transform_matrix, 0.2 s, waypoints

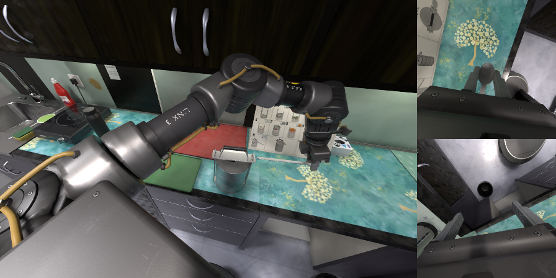R 355 -524 326, 0 0 -100, 0 100 0, 110. L 622 -98 200, 13 -28 -95, -91 -41 0, 31. Base. Head 33 44. Camera 119 44 663, 61 39 -69, 54 -84 0
right matrix: -1.000 0.000 0.000 0.355 0.000 1.000 0.001 -0.524 0.000 0.001 -1.000 0.326; gripper: 0.110
left matrix: 0.386 -0.913 0.129 0.622 -0.868 -0.408 -0.284 -0.098 0.312 -0.002 -0.950 0.200; gripper: 0.031
base: 0.000 0.000 0.000
head: 0.570 0.768

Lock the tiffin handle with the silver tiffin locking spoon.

right matrix: -1.000 0.000 0.000 0.355 0.000 1.000 0.000 -0.524 0.000 0.000 -1.000 0.327
left matrix: 0.386 -0.913 0.128 0.618 -0.869 -0.407 -0.283 -0.087 0.311 -0.002 -0.951 0.199; gripper: 0.020
